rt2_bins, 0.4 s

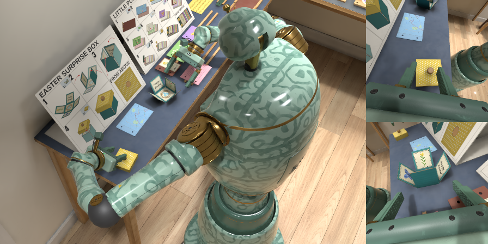R 473 -170 43, 5 83 -56, 100 -7 0, 110. L 403 269 67, 4 -75 -66, -100 -6 1, 45. Base. Camera -326 817 1464, 36 -47 -81, -79 -62 0

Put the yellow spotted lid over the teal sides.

0 128 129 127 129 129 128 1 129 127 126 128 128 128 150 128 128 128
